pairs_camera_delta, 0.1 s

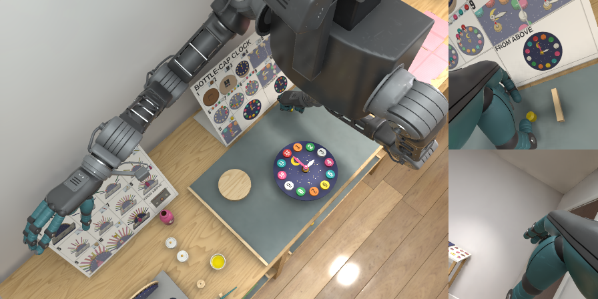R -321 172 819, -35 86 39, -49 18 -85, 96, tips 15 -12 123, 21 106 124, 4 106 125, -13 107 122. L 259 -160 1600, 7 42 91, 89 39 -25, 17, tips 17 -24 107, 17 -70 108, 7 -43 74, -10 -40 66. Base. Camera 1439, -8 -41 -91

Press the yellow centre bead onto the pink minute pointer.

R: position x=+0 y=+0 z=+0 thumb thumb_x=+0 thumb_y=+0 thumb_z=+0 index index_x=+0 index_y=+0 index_z=+0 ring ring_x=+0 ring_y=+0 ring_z=+0 | L: position x=+1 y=+0 z=+0 rotation rx=+0.3 ry=+0.1 rz=-0.1 grip=+1 thumb thumb_x=+0 thumb_y=+0 thumb_z=+0 index index_x=+0 index_y=+0 index_z=+0 middle middle_x=+0 middle_y=+0 middle_z=+0 ring ring_x=+0 ring_y=+0 ring_z=+0
